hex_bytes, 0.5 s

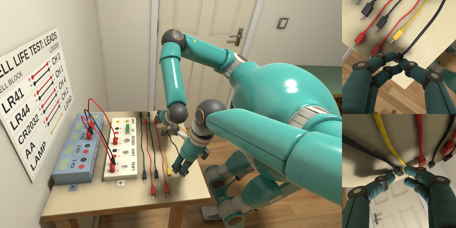R 19 506 718, -15 65 75, -94 -33 10, 15, tips 0 -16 144, 12 17 147, -12 17 146. L 79 460 395, -14 98 14, 67 -1 74, 0, tips 0 8 145, 12 -13 147, -12 0 143. Base. Camera 526, 5 55 83, 100 -8 0

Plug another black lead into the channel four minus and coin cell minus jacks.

800800800800800800FC380084F7FD8007CA8048007A9805800800800800800800FFF800800800800800800800800800800800800
